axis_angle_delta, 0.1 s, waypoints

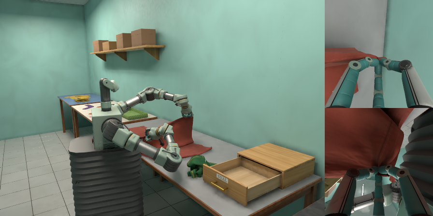R 306 96 153, -36 85 -38, -93 -30 20, 2, tips 0 -9 143, 8 4 143, -8 4 143. L 688 232 240, 45 58 -68, 30 62 73, 0, tips 0 10 143, 7 -4 142, -3 -4 141. Base. Camera -49 -1537 691, 27 94 -20, 96 -28 -3

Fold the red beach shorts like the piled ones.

right position: 1.4 -3.5 -2.6; rotation: -0.44 0.65 -0.61 1.0; gripper: 2.8; thumb: 0.0 2.4 -1.6; index: -3.0 -1.7 -2.8; middle: 3.1 -1.7 -2.9
left position: 2.4 -5.8 -5.2; rotation: -0.72 -0.53 -0.44 6.0; gripper: 2.6; thumb: 0.0 -2.4 -1.6; index: -2.8 1.7 -2.6; middle: 2.6 1.6 -2.4
base: 0.0 0.0 0.0
